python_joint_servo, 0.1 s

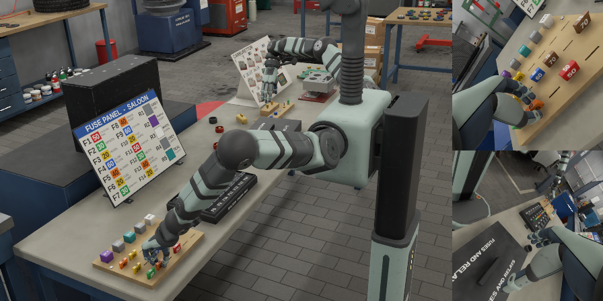R joints 123 40 11 45 4 -96 -125, 519 -425 196, 0 0 -100, -14 99 0, 81, tips 13 -10 103, 18 89 104, 3 90 105, -11 90 102. L joints 154 60 -25 105 -2 2 -62, 435 484 19, 0 0 -100, -100 -2 0, 20, tips 13 -23 105, 20 -56 106, 5 -56 105, -9 -34 55. Torso joints 721. Base. Camera -356 1321 920, 48 -75 -44, -86 -51 -6
right.servo_j([2.153, 0.698, 0.199, 0.784, 0.066, -1.671, -2.181])
right.gripper.move(0.081)
right.move_thumb(0.013, -0.010, 0.103)
right.move_index(0.018, 0.089, 0.104)
right.move_middle(0.003, 0.090, 0.105)
right.move_ring(-0.011, 0.090, 0.102)
left.servo_j([2.680, 1.039, -0.440, 1.829, -0.032, 0.041, -1.080])
left.gripper.move(0.020)
left.move_thumb(0.013, -0.023, 0.105)
left.move_index(0.020, -0.056, 0.106)
left.move_middle(0.005, -0.056, 0.105)
left.move_ring(-0.009, -0.034, 0.055)
torso.move(0.721)
base.move(0.000, 0.000, 0.000)

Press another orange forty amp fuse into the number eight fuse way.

left.servo_j([2.681, 1.037, -0.440, 1.834, -0.031, 0.044, -1.078])
left.gripper.move(0.021)
left.move_thumb(0.013, -0.022, 0.105)
